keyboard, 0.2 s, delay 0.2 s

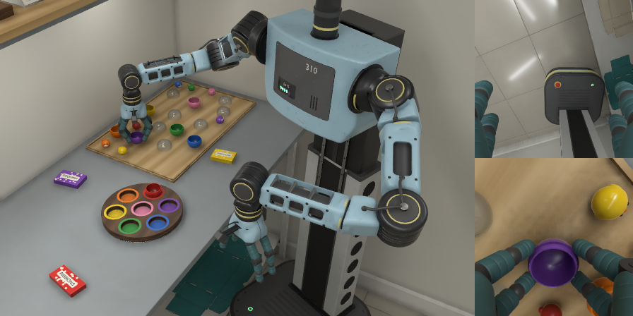R -324 1014 1494, 0 100 0, -98 0 -21, 34, tips 19 -25 131, 19 25 131, -19 24 131, -19 -26 131. L 38 915 857, 0 100 0, -64 0 77, 112, tips 19 66 131, 19 -66 131, -19 -66 131, -19 66 131. Base. Camera 1051, 1 59 80, 100 -2 0

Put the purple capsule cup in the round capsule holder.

R> r18 x16
